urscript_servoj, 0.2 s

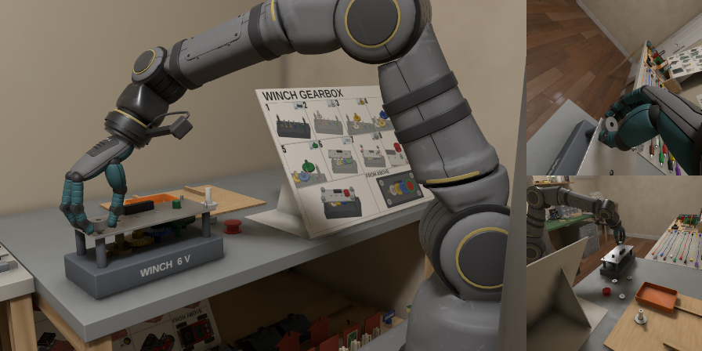R joints -41 17 -21 91 44 61 -80, 438 268 102, 0 -1 -100, 11 99 -1, 19, tips 12 23 104, 20 55 106, 5 55 106. Torso joints 388. Base. Camera -160 508 290, 73 -65 -20, -67 -75 -1
servoj([-0.7073, 0.2990, -0.3638, 1.5886, 0.7684, 1.0730, -1.3979])
rq_move(195)
set_thumb([0.012, 0.023, 0.104])
set_index([0.020, 0.055, 0.106])
set_middle([0.005, 0.055, 0.106])
set_torso([0.388])
set_base([0.000, 0.000, 0.0000])

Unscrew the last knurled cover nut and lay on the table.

servoj([-0.9133, 0.1249, -0.4335, 1.8022, 0.4451, 0.6683, -0.6499])
rq_move(177)
set_thumb([0.013, 0.020, 0.104])
set_index([0.020, 0.059, 0.106])
set_middle([0.005, 0.059, 0.106])
